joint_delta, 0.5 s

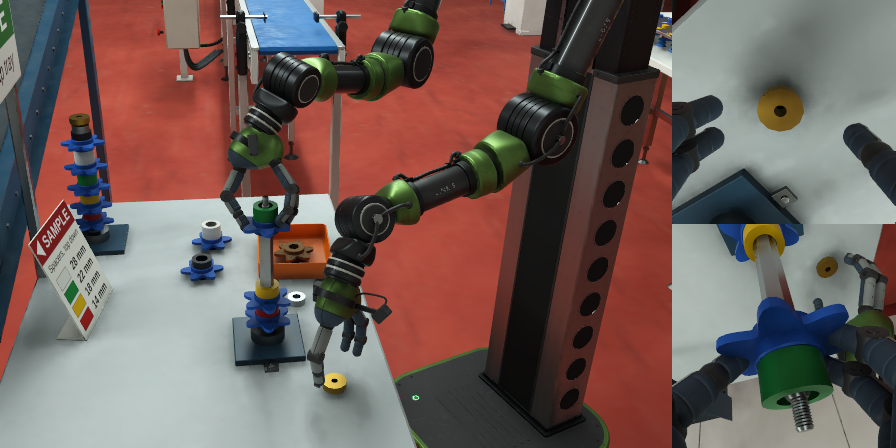R joints -25 27 76 -11 -60 -114, 672 95 243, 13 53 -84, -89 44 13, 45, tips 0 -31 145, 12 35 147, -12 26 145. L joints 1 17 63 -25 -47 -139, 625 264 59, 0 0 -100, 87 50 0, 80, tips 0 49 145, 12 -48 147, -12 -48 147. Torso joints 740. Base. Camera 1108 1103 809, -44 -77 -46, -88 48 3

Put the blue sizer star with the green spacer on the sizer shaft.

R501502351476643538485t500514497i500480495m500492498 L500500501500500500501t500500500i500500500m500500500 B500500500
